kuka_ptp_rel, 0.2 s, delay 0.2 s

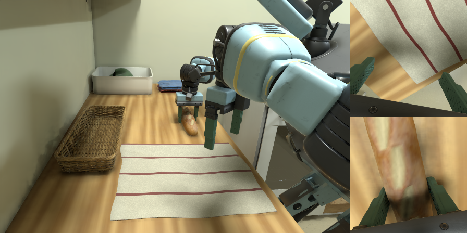R joints 103 79 -74 127 84 -89 -44, 398 -369 16, 0 0 -100, 100 2 0, 57. L joints 136 35 -79 119 108 -100 39, 408 120 180, 0 0 -100, -75 -66 0, 104. Torso joints 304. Base. Camera 596 616 429, -13 -92 -37, -99 12 5

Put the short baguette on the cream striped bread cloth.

R: PTP_REL {A1 1.72, A2 -0.19, A3 1.73, A4 0.35, A5 2.23, A6 -2.63, A7 0.42}
R: GRIP(52.6)
L: PTP_REL {A1 -0.96, A2 2.03, A3 0.52, A4 1.51, A5 -0.47, A6 -0.28, A7 -4.62}
